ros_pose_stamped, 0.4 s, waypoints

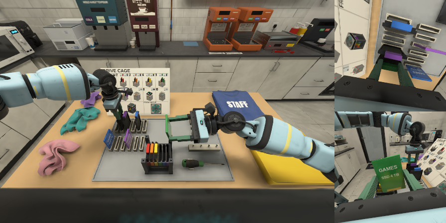R 371 -18 230, 1 98 -18, 99 2 16, 69. L 540 258 127, 0 0 -100, -100 0 0, 40. Base. Head 0 46. Camera 115 0 588, 69 0 -72, 0 -100 0
right_pose: {position: {x: 0.3710, y: -0.0176, z: 0.2298}, orientation: {x: -0.500, y: -0.583, z: -0.491, w: 0.412}}
right_gripper: {position: 0.0691}
left_pose: {position: {x: 0.5395, y: 0.2584, z: 0.1273}, orientation: {x: 0.709, y: -0.706, z: 0.000, w: 0.002}}
left_gripper: {position: 0.0399}
base: {forward: 0.0000, left: 0.0000, turn_left: 0.000}
head: {pan: 0.002, tilt: 0.803}

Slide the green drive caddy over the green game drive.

right_pose: {position: {x: 0.3708, y: -0.0177, z: 0.2300}, orientation: {x: -0.501, y: -0.582, z: -0.490, w: 0.412}}
right_gripper: {position: 0.0597}
left_pose: {position: {x: 0.5395, y: 0.2583, z: 0.1373}, orientation: {x: 0.709, y: -0.706, z: 0.000, w: 0.002}}
left_gripper: {position: 0.0300}
head: {pan: 0.004, tilt: 0.803}
